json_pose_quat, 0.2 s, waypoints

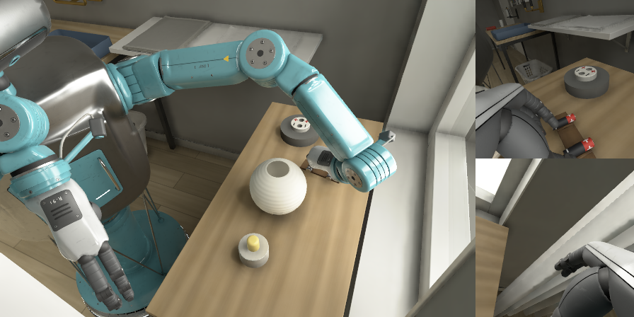R 506 49 235, 0 0 -100, 100 0 0, 96, tips 15 -12 123, 21 106 124, 4 106 125. L 450 552 55, -18 47 -87, 93 37 0, 27, tips 15 -18 124, 15 -76 125, 6 -43 74. Base. Camera 798 122 640, -62 32 -71, 53 84 -9
{"right": {"position": [0.506, 0.049, 0.235], "rotation": [0.001, -0.707, -0.707, 0.000], "gripper": 0.096, "thumb": [0.015, -0.012, 0.123], "index": [0.021, 0.106, 0.124], "middle": [0.004, 0.106, 0.125]}, "left": {"position": [0.450, 0.552, 0.055], "rotation": [0.213, -0.544, -0.798, -0.147], "gripper": 0.027, "thumb": [0.015, -0.018, 0.124], "index": [0.015, -0.076, 0.125], "middle": [0.006, -0.043, 0.074]}, "base": [0.000, 0.000, 0.000]}

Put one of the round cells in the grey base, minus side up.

{"left": {"position": [0.450, 0.553, 0.047], "rotation": [0.214, -0.540, -0.801, -0.147], "gripper": 0.020, "thumb": [0.015, -0.023, 0.124], "index": [0.015, -0.071, 0.125], "middle": [0.007, -0.043, 0.075]}}
